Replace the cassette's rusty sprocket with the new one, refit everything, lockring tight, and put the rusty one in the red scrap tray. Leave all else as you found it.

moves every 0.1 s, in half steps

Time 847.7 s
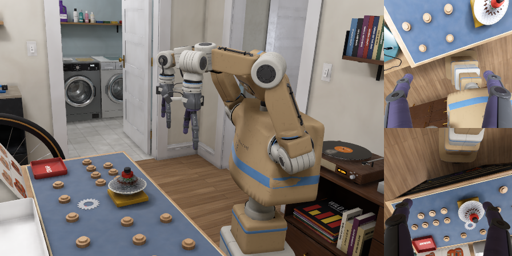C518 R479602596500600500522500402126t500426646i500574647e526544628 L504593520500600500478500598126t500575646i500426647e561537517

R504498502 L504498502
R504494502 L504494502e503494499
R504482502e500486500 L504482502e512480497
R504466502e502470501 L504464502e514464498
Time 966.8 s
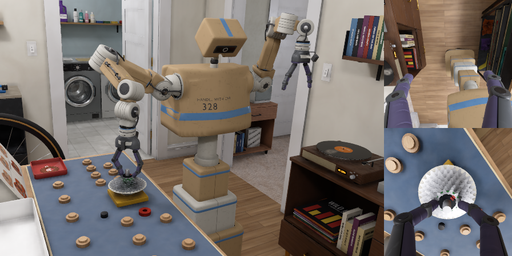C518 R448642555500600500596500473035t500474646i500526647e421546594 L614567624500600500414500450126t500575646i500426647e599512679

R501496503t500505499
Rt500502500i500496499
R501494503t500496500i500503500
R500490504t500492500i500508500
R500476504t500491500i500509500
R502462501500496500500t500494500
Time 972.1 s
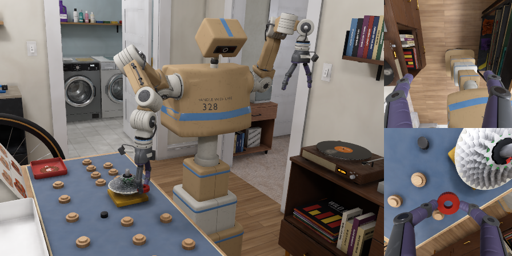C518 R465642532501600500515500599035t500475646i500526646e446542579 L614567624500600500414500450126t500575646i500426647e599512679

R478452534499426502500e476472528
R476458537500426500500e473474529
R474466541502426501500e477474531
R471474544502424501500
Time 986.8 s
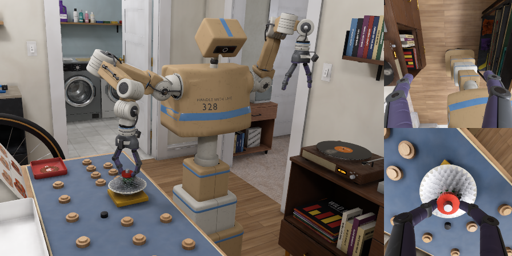C518 R448642555500600500587500451034t500474646i500525646e418550595 L614567624500600500414500450126t500575646i500426647e599512679

R500496504500606500500e496508498
R500496504498608499500e504494500
R500496504498606499500
R500496504500588500500
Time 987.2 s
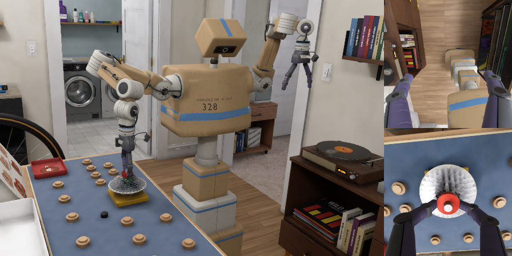C518 R448642555500600500530500404035t500474646i500525646e417550595 L614567624500600500414500450126t500575646i500426647e599512679

R501496503500572500500
R501496503500542500500
hold
hold
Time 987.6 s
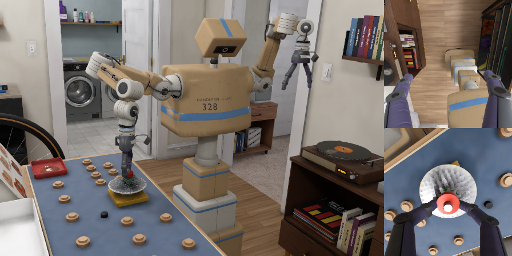C518 R448642555500600500496500400035t500474646i500525646e417552595 L614567624500600500414500450126t500575646i500426647e598512679

hold
Rt500506499i500492498
Rt500501500i500500501
Rt500498500i500502500
Rt500496500i500504500
Rt500496499i500505499
Rt500497500
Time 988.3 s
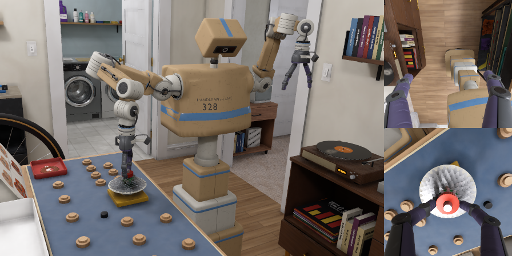C518 R448642555500600500496500400041t500471646i500528647e417552595 L614567624500600500414500450126t500575646i500426647e598512679

Rt500498500i500503500
hold
R500496504500490500500t500499500
R500496504500468500500
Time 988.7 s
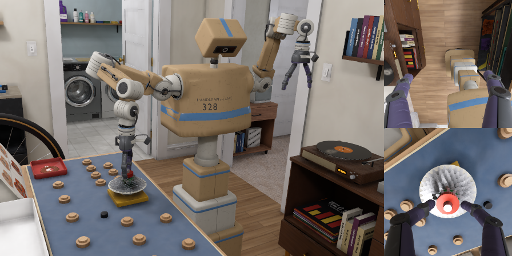C518 R448642555500600500499500400047t500468646i500532646e417552595 L614567624500600500414500450126t500575646i500426647e598512679

R501496503500440500500
R501498503500414500500
R501498503500398500500
R501496503500392500500
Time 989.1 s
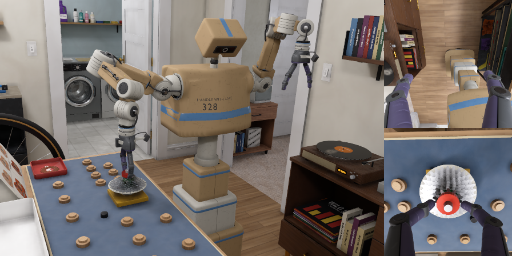C518 R448642555500600500552500415047t500468646i500532646e418550595 L614567624500600500414500450126t500575646i500426647e598512679

R501496503500392500500
R501496503500392500500e514480498
R501496503498392499500
R500496504498392499500
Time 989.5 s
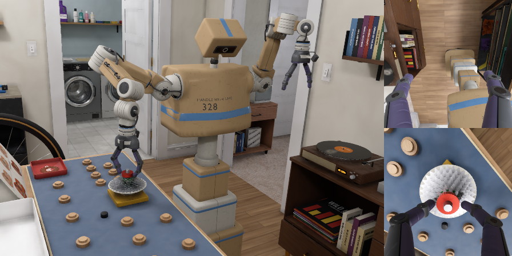C518 R448642555500600500597500476047t500468646i500532646e420546595 L614567624500600500414500450126t500575646i500426647e598512679

R503496503500392500500
R503496503500392500500
R501496503500392500500
R500496504500390500500
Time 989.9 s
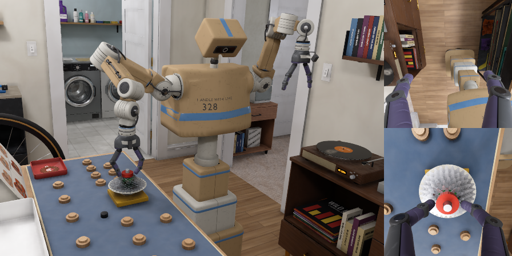C518 R448642555500600500586500551047t500468646i500532646e422543595 L614567624500600500414500450126t500575646i500426647e598512679

R500498504499392502500
R501498503498392499500e519480498
R500496504498394499500
R500496504500390500500
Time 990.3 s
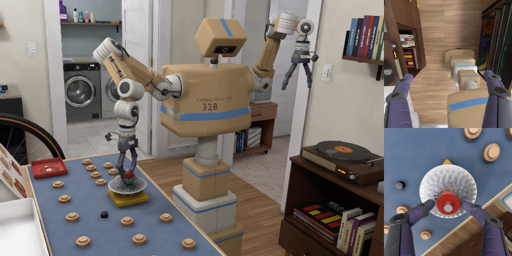C518 R448642555500600500525500597047t500468646i500532646e425539595 L614567624500600500414500450126t500575646i500426647e598512679

R502496505500392500500
R500496504500392500500
R500496504500390500500
R501496503498390499500
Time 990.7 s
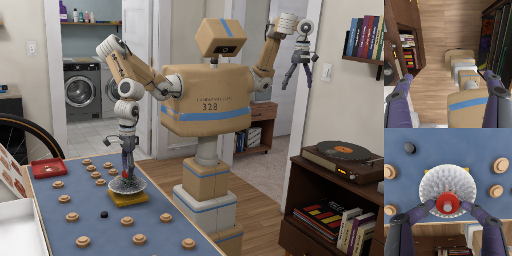C518 R448642555500600500451500587047t500468646i500532646e428536595 L614567624500600500414500450126t500575646i500426647e599512679

R501496503498390499500
R498496504500392500500
R498498504499392502500
R499496502500390500500e506498496
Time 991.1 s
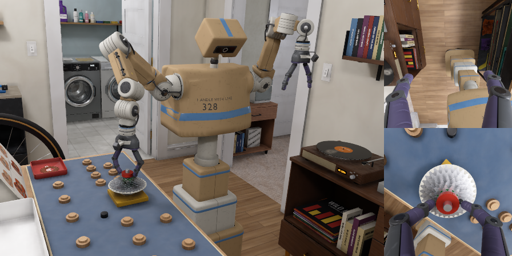C518 R448642555500600500404500526047t500468646i500532646e431533595 L614567624500600500414500450126t500575646i500426647e598512679

R501496503500392500500
R500496504500394500500
R500496504500398500500
R499496502500414500500
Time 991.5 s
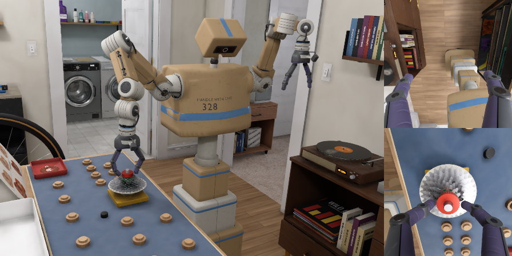C518 R448642555500600500412500453047t500468646i500532646e433532595 L614567624500600500414500450126t500575646i500426647e599512679

R499498502500444500500
R499498502500474500500
R501496503
hold
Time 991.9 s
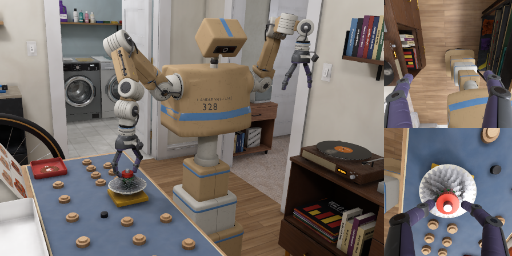C518 R448642555500600500427500432047t500468646i500532646e434531594 L614567624500600500414500450126t500575646i500426647e599512679

R501496503498500499500
hold
hold
Rt500505500i500495500
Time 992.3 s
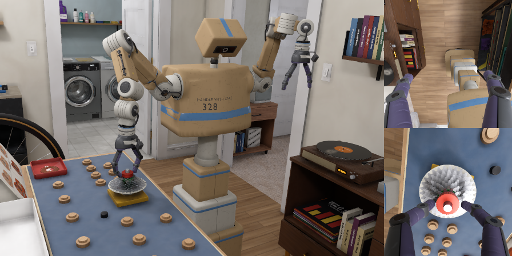C518 R448642555500600500427500432047t500468646i500532646e434531595 L614567624500600500414500450126t500575646i500426647e598512679

hold
hold
Rt500505500i500495500
R500496504t500499500i500495500
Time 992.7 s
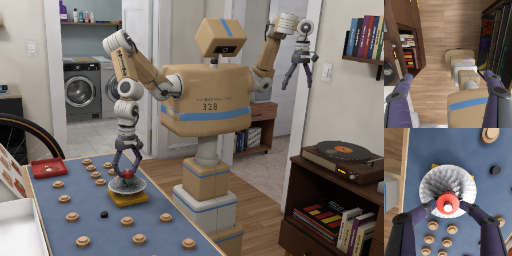C518 R448642555500600500427500432037t500473646i500527647e434531595 L614567624500600500414500450126t500575646i500426647e599512679

Rt500499500i500499500
Rt500504499i500494499
Rt500509498i500488497
Rt500512497i500483495
hold
R501496503500514500500t500512497i500483495
R501496503500538500500
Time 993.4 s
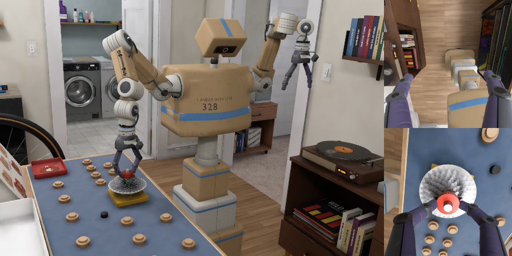C518 R448642555500600500424500435035t500474646i500525647e434531595 L614567624500600500414500450126t500575646i500426647e599512679

R501496503500566500500
R501496503500590500500
R503498503500604500500
R503496503500608500500
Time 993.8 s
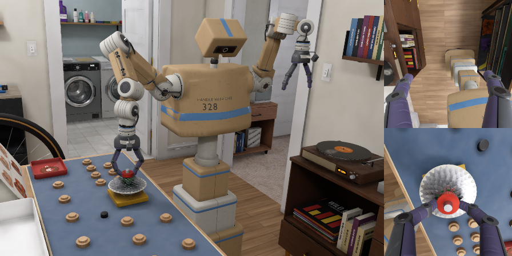C518 R448642555500600500401500487034t500474646i500525647e431533595 L614567624500600500414500450126t500575646i500426647e599512679

R501496503500608500500
R501496503500610500500
R501496503500610500500
R501496503500608500500
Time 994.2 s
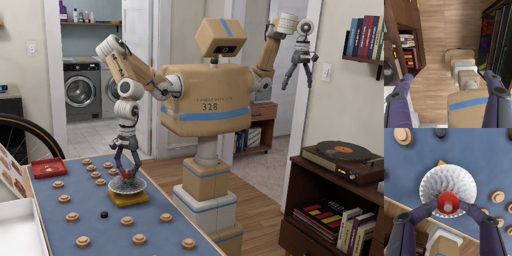C518 R448642555500600500421500561034t500474646i500525647e427537595 L614567624500600500414500450126t500575646i500426647e599512679

R501496503499606502500
R501496503499608502500
R501496503500606500500
R501496503500608500500
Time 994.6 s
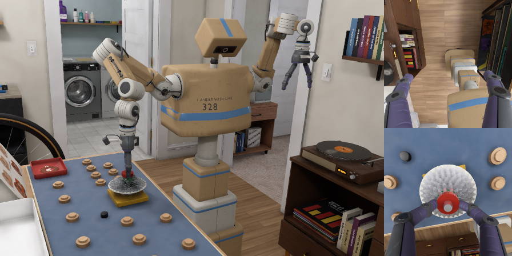C518 R448642555500600500485500599034t500474646i500525647e424540595 L614567624500600500414500450126t500575646i500426647e599512679

R501496503500608500500
R501496503500608500500e493512497
R501496503500606500500
R501496503500606500500
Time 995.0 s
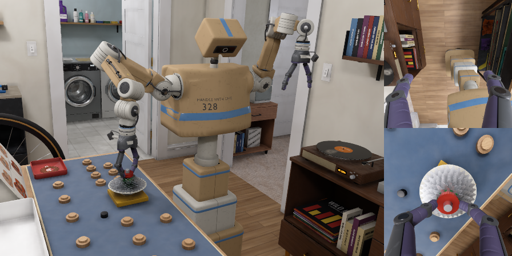C518 R448642555500600500558500581034t500474646i500525647e422543595 L614567624500600500414500450126t500575646i500426647e599512679

R501496503500608500500
R498496504500610500500
R498496504500608500500
R500496504500608500500
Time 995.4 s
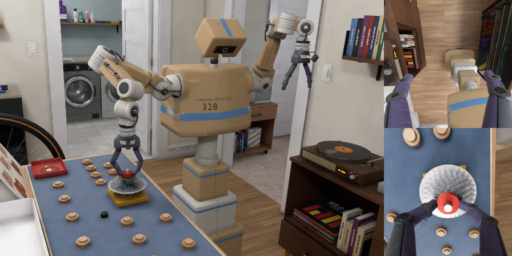C518 R448642555500600500598500518034t500474646i500525647e419547595 L614567624500600500414500450126t500575646i500426647e599512679

R500496504500608500500
R500496504500608500500
R500496504500608500500
R500496504500610500500
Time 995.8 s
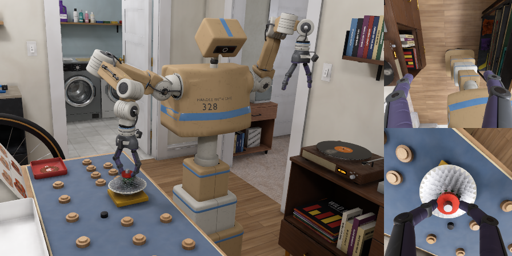C518 R448642555500600500583500444034t500474646i500525647e418550595 L614567624500600500414500450126t500575646i500426647e599512679

R500496504500608500500e499506497
R500496504500608500500e507490499
R500496504500598500500
R500496504500584500500
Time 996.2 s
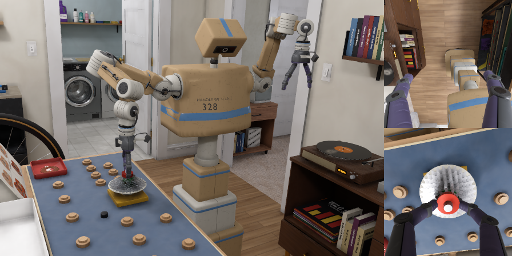C518 R448642555500600500523500403034t500474646i500525647e418550595 L614567624500600500414500450126t500575646i500426647e599512679

R500496504500556500500
R500496504500528500500
hold
hold
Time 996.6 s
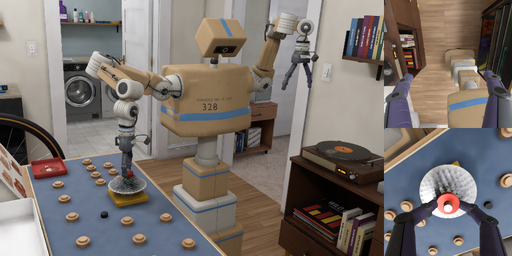C518 R448642555500600500497500400034t500474646i500525647e417551595 L614567624500600500414500450126t500575646i500426647e598512679

Rt500508497i500487496
Rt500503499i500496499
Rt500499500i500501500
Rt500497500i500503500
Rt500495500i500505500
Rt500494500i500506500
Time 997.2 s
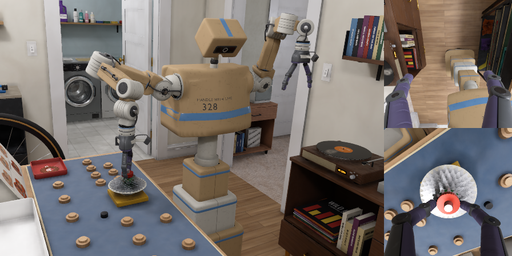C518 R448642555500600501497501400043t500470646i500530647e417551595 L614567624500600500414500450126t500575646i500426647e599512679

Rt500496500i500504500
Ri500502500
R501496503497496501500
R501496503497478501500
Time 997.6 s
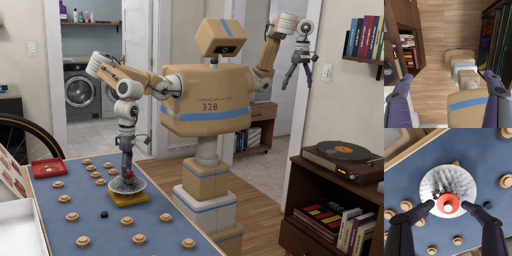C518 R448642555500600500499500400048t500467646i500532647e417551595 L614567624500600500414500450126t500575646i500426647e598512679

R501496503500454500500
R501496503500426500500
R501496503500406500500
R501496503500394500500
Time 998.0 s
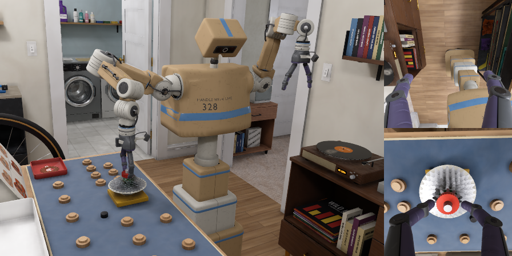C518 R448642555500600500552500415048t500467646i500532647e418550595 L614567624500600500414500450126t500575646i500426647e598512679

R501498503500390500500e514478498
R501496503500390500500
R501496503500392500500
R501496503500394500500
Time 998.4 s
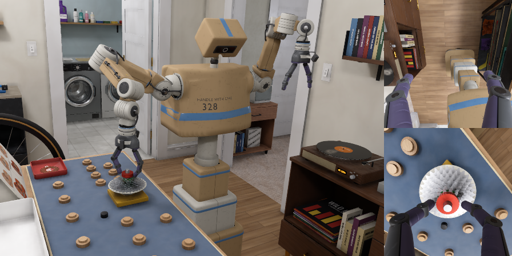C518 R448642555500600500597500476048t500467646i500532647e420545595 L614567624500600500414500450126t500575646i500426647e599512679

R501498503500392500500
R501496503500390500500
R503496503498392499500
R500496504498390499500
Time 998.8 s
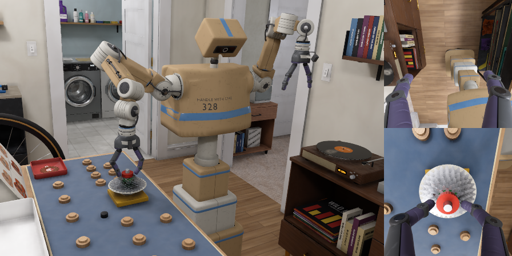C518 R448642555500600500586500551048t500467646i500532647e422542595 L614567624500600500414500450126t500575646i500426647e599512679

R500496504499392502500
R500496504499390502500
R503496503500392500500e519480498
R502496505500390500500
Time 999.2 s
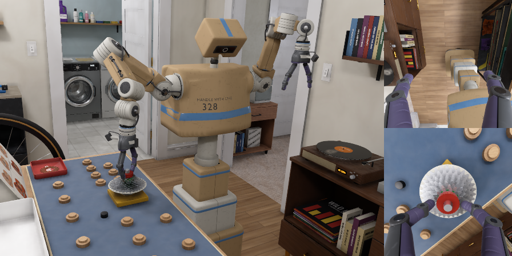C518 R448642555500600500525500597048t500467646i500532647e425539595 L614567624500600500414500450126t500575646i500426647e599512679

R500496504500392500500
R500496504500392500500
R498498504500392500500
R500496504500390500500
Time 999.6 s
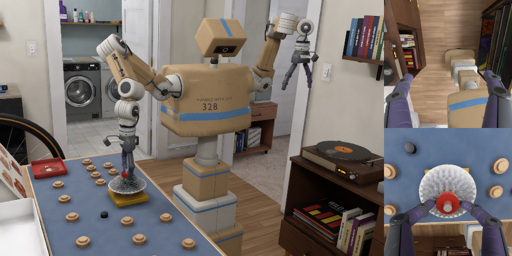C518 R448642555500600500449500586048t500467646i500532647e428536595 L614567624500600500414500450126t500575646i500426647e599512679

R500496504500390500500
R500496504498392499500
R499498502498396499500
R499496502500408500500e503500497
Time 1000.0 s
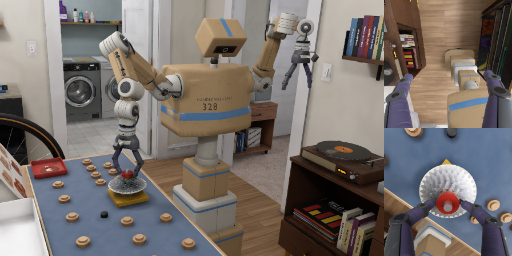C518 R448642555500600500404500527048t500467646i500532647e431533595 L614567624500600500414500450126t500575646i500426647e599512679

R501496503500428500500
R501496503500460500500
hold
hold
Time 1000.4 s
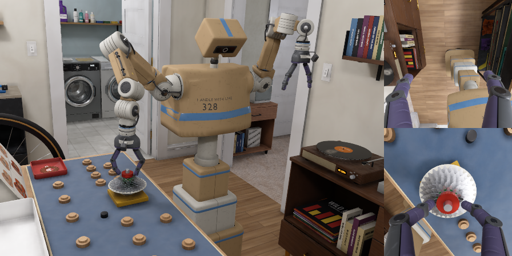C518 R448642555500600500400500503048t500467646i500532647e431533595 L614567624500600500414500450126t500575646i500426647e598512679

hold
Rt500505500i500495500
hold
Rt500505500i500495500
Rt500505500i500494500
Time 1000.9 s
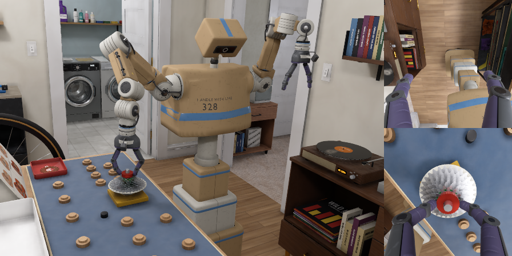C518 R448642555500600500400500503038t500473646i500527647e431533595 L614567624500600500414500450126t500575646i500426647e598512679

Rt500505500i500494500
Rt500501500i500499500
Rt500513496i500480493
Rt500526489i500463482
Rt500535483i500452471
Ri500453472
Rt500534483i500453472
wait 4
R499494502
hold
hold
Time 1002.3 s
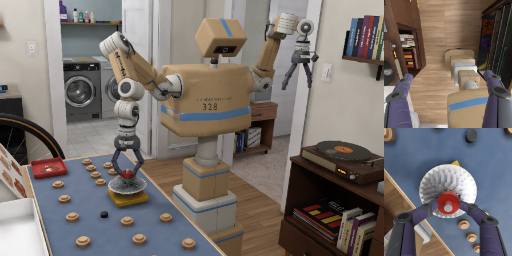C518 R448642555500600500400500503033t500476645i500525646e431533595 L614567624500600500414500450126t500575646i500426647e598512679

R499494502498524499500
R499494502498552499500
R499494502500578500500
R499494502500594500500
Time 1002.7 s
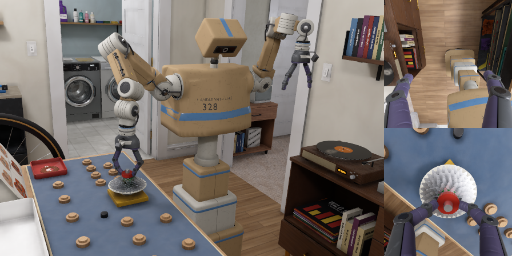C518 R448642555500600500406500534033t500475645i500525646e429535595 L614567624500600500414500450126t500575646i500426647e598512679

R501494503500606500500
R501494503500608500500
R499494502500604500500
R499494502500606500500
